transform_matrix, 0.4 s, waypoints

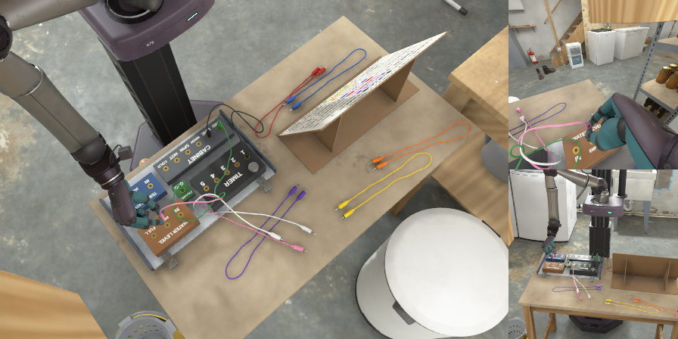R 422 -258 107, 42 46 -78, 74 -68 0, 1, tips 14 35 124, 16 57 127, 7 44 67, -10 41 60, -21 40 54. Base. Camera 845 -233 1149, -33 21 -92, 63 77 -5
matrix: 0.527 0.736 0.424 0.422 0.578 -0.677 0.456 -0.258 0.623 0.005 -0.782 0.107; gripper: 0.001; thumb: 0.014 0.035 0.124; index: 0.016 0.057 0.127; middle: 0.007 0.044 0.067; ring: -0.010 0.041 0.060; little: -0.021 0.040 0.054
base: 0.000 0.000 0.000

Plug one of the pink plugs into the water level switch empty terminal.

matrix: 0.531 0.729 0.432 0.421 0.563 -0.684 0.463 -0.259 0.634 -0.003 -0.773 0.075; gripper: 0.000; thumb: 0.014 0.041 0.123; index: 0.017 0.050 0.125; ring: -0.010 0.042 0.059; little: -0.021 0.040 0.055
base: 0.001 0.000 0.000
